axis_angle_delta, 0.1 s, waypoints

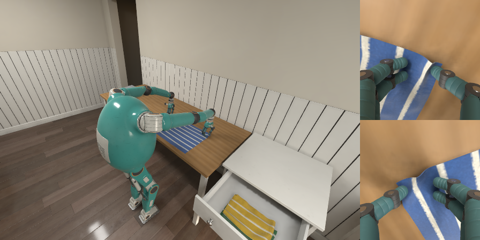R 620 -237 816, -1 0 -100, -95 31 1, 37, tips 0 -27 144, 12 27 146, -12 27 146. L 609 270 816, -1 -1 -100, 95 31 -2, 34, tips 0 25 144, 12 -26 145, -12 -26 145. Base. Camera -398 -843 1666, 62 59 -52, 71 -70 5

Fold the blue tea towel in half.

right position: -0.1 0.0 -0.1; rotation: 0.08 -0.22 0.97 0.6; gripper: 1.7; thumb: 0.0 1.1 -0.2; index: 0.0 -0.9 -0.1; middle: 0.0 -0.9 -0.1
left position: 0.0 0.0 -0.3; rotation: 0.17 -0.89 -0.42 0.9; gripper: 1.5; thumb: 0.0 -1.0 -0.2; index: 0.0 0.9 -0.1; middle: 0.0 0.9 -0.1
base: 0.0 0.0 0.0
